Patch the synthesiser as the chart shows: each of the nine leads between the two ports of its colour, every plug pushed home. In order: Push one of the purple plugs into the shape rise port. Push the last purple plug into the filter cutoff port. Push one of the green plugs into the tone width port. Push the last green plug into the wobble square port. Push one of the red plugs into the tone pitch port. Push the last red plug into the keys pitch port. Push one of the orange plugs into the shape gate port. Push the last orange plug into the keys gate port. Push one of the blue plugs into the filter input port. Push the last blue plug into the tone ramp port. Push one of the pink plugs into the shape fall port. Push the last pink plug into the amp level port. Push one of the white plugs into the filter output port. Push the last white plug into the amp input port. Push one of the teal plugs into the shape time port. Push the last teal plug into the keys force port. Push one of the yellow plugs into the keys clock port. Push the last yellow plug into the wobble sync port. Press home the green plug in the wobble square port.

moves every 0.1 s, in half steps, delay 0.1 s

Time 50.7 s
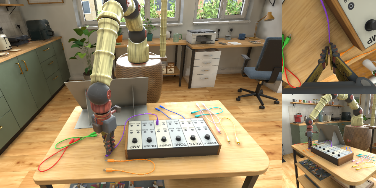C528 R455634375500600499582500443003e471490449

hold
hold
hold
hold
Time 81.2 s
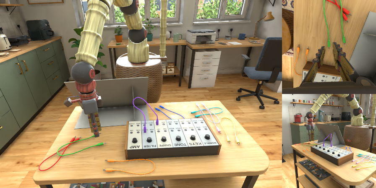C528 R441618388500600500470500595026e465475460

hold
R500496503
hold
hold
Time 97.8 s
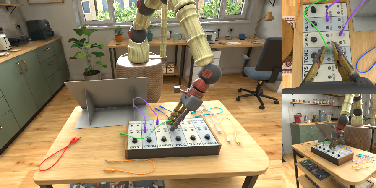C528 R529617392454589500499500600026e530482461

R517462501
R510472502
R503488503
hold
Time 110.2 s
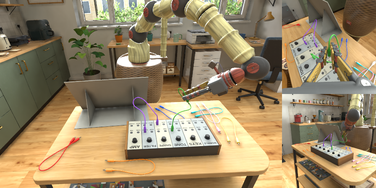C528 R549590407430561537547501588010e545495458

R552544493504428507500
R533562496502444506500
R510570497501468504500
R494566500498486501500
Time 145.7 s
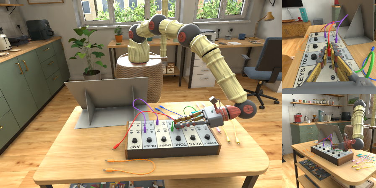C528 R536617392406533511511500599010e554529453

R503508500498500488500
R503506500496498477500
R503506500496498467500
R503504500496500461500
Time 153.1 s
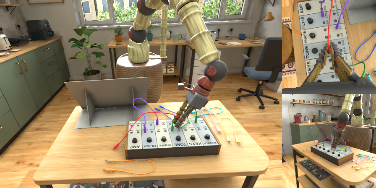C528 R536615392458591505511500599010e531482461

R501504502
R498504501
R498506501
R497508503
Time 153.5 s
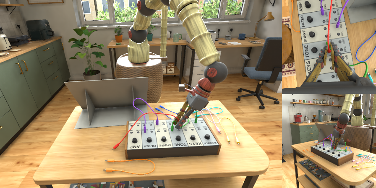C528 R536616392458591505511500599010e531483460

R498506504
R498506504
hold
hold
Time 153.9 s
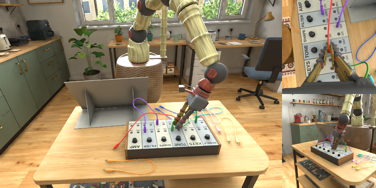C528 R536617392458591504511500599010e531484460

hold
hold
hold
R498506504500500503500
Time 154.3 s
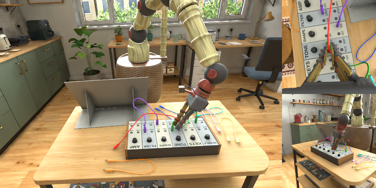C528 R536618392458591504511500599010e531484460

R501510504501500507500
R501516504502500509500
R500518503
R498518504501500502500
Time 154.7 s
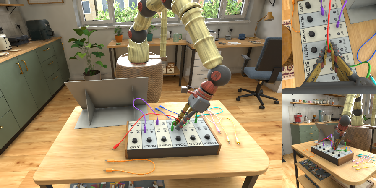C528 R537618392453588505511500599010e534487459

R498514504498500501500
R498516504
R498518504500500503500
R498520504500500503500
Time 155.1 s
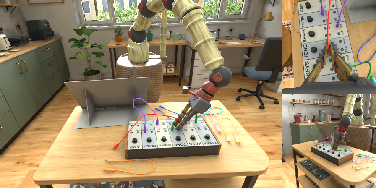C528 R537619392452587505511500599010e535488458

R498520504500500503500
hold
hold
R495506507497500500510
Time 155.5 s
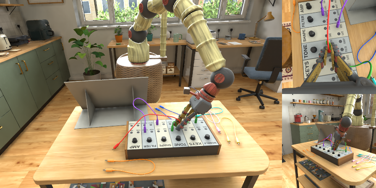C528 R537619392450586506510499599010e536490458

R494496508497500500508
R494494508
hold
hold
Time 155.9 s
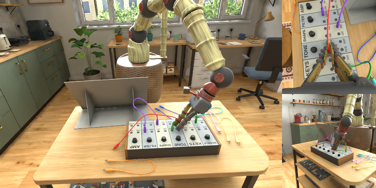C528 R537619392450587505510500599010e535488459

hold
hold
hold
R500492497500500494500
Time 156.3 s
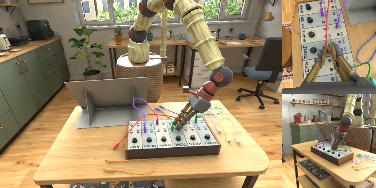C528 R537618392450586505510500599018e535488459

R502484496498500488500
R500484497
hold
hold
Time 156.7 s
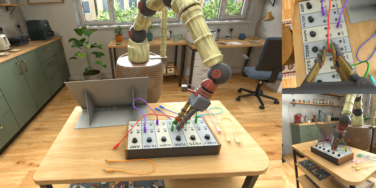C528 R537617392454589504510501599018e533485460

hold
hold
R498496501
R498496501499500498488
hold
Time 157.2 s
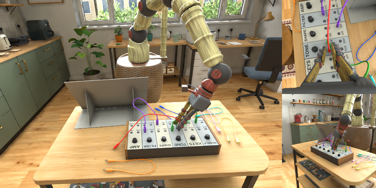C528 R537617391454589504510501599018e533485460

hold
hold
hold
hold
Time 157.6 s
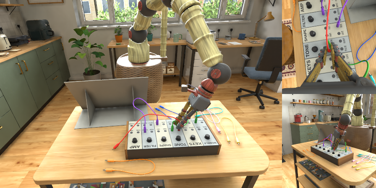C528 R537617391455589504510501599012e533485460

hold
hold
R498496501500500500504
hold
hold
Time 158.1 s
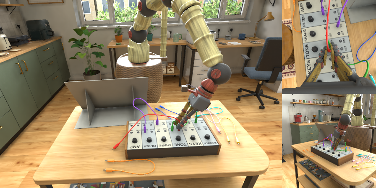C528 R537617391455589504511501599011e533485460

hold
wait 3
R497500503500500500490
R498504504
R498510504
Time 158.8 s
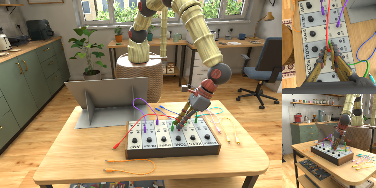C528 R537617391455589504511501599011e533485460

R497516503
R497520503
R497520503
R497524503
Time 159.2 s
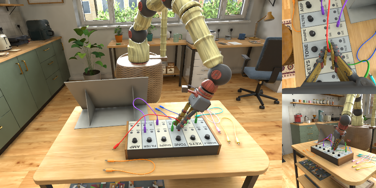C528 R537617392454589504511501599010e534486459

hold
R497524503
R495522504499500496500
R495522504
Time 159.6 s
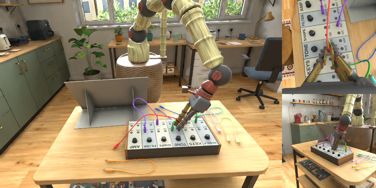C528 R537618392454589505511500599011e534488459

R495522504499500498500
hold
R497522503500498503500
R497522503
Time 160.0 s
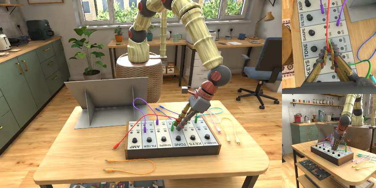C528 R537619392454589505511500599010e534488458

hold
hold
R494510505499500498516
R494498508
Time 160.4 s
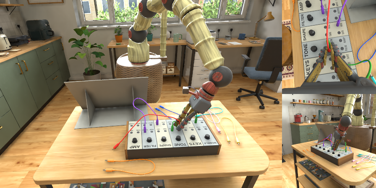C528 R537619392453588505510500599010e535489458

R494496508
hold
hold
R495496507
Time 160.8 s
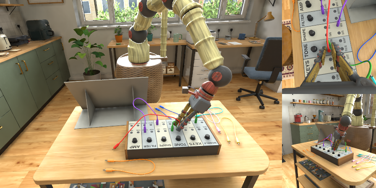C528 R537619392453588504510500599023e534487459

R498488504
R503476503
R504460502
R505454503
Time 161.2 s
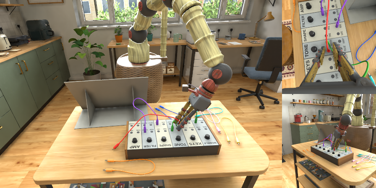C528 R538616392453588504510500599026e534485460

R504466502
hold
hold
hold
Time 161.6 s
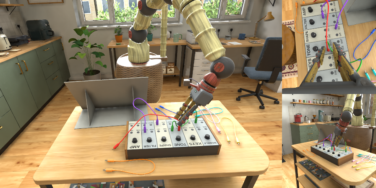C528 R538611392453588504510501599026e533482462

R503480500
R508462501
R516434500499502498500
R514416501499510498500
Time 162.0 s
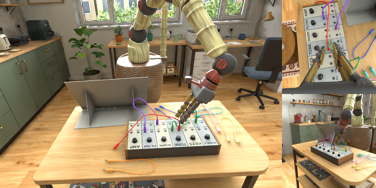C528 R540606392453588504510501599026e533480463

R492404499499528496500
R462406498499546493500
R436410496499560490500
R425416498497568490500
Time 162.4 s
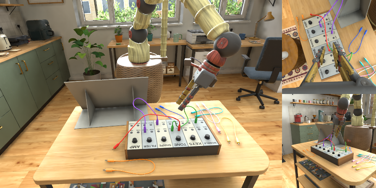C528 R537587392459590513533501594026e528472465

R418426502494574490500
R412438504492580491500
R410452502491582492500
R410466502491584492500
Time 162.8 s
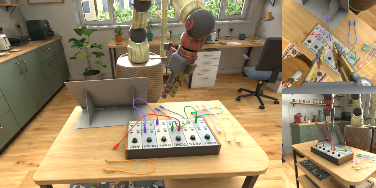C528 R519573391478594526578501563026e513464466

R412478501489584493500
R412484501487582498500
R413492503487582500500
R413498503487582500500
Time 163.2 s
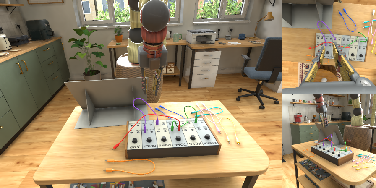C528 R501569391498597525600500507026e498459469

R413510503487582503500
R415522501487582506500
R416538500488582508500
R418550499489582509500
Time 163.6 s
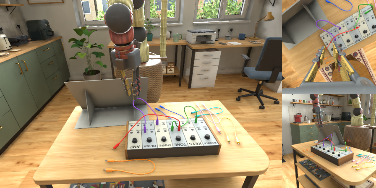C528 R483573391508599514586500448026e486455474

R421564499491578511500
R426576499493572511500
R433584499493564511500
R441588498495558510500
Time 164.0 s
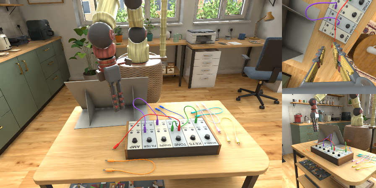C528 R468585390508600505551500414026e479458473

R449586499496552511500
R456580498498544510500
R467560499496532508500
R477540501497522505500
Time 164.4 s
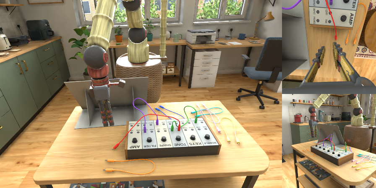C528 R457604389503600501514501401026e473466467

R491518502498510504500
hold
hold
R501496502500500500500
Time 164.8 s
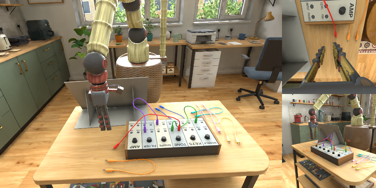C528 R454609389500600500503500400026e472469465

hold
R501498502
R506504498499496493500
R511514491501490483500
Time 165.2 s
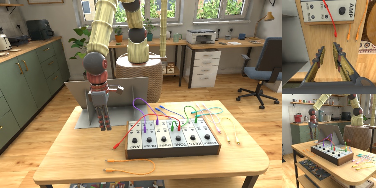C528 R454610388501600500504500400026e472470465

R514530483503484469500
R519544476505478459500
R525552471506474451500
R527556470507474450500
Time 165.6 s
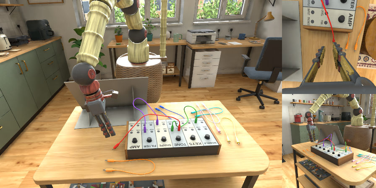C528 R457617384523597505517501401026e466478459

R527554480506480461500
R525546492505490478500
R523532502501496492500
R518522509
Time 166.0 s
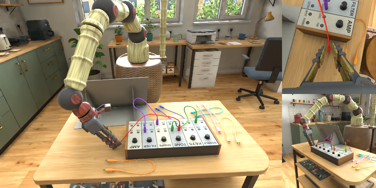C528 R462627380544589513528501404026e459498449

R510510505
hold
hold
R501498502
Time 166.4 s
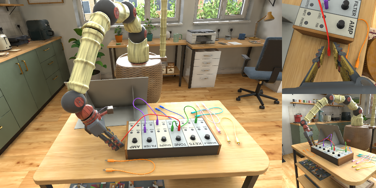C528 R464631381544589513529500404026e459501448

hold
hold
R504496502
R505496503
R505496503
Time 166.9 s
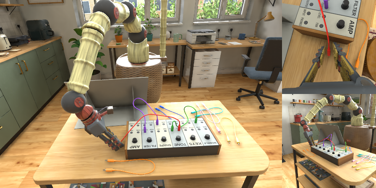C528 R464631381544589513529500404026e459501448

hold
hold
R501496502500500500480
R500498503
R498498501
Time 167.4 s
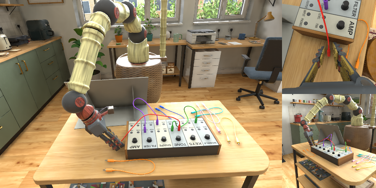C528 R464631381544589513529500404026e459501448

R498498501
hold
hold
hold
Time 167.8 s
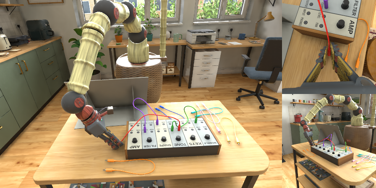C528 R464631381544589513529500404011e459501448

hold
hold
R501496502500500500504
hold
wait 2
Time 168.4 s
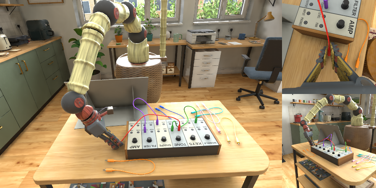C528 R464631380544589514529500404010e459501448

R503496503
hold
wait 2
R501478502
R501456502
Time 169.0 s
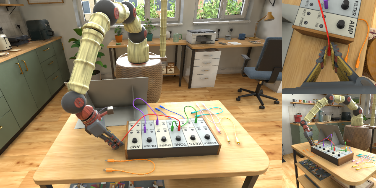C528 R464631381544589513529500404011e459501448

R501428502
R501410504
R501394502
R501386502
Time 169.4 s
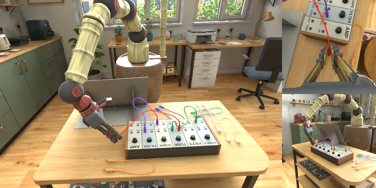C528 R464618381544589513529500404011e460492451

R501382502
R501378502502498499500
R507380505502494499500
R515382506502486496500
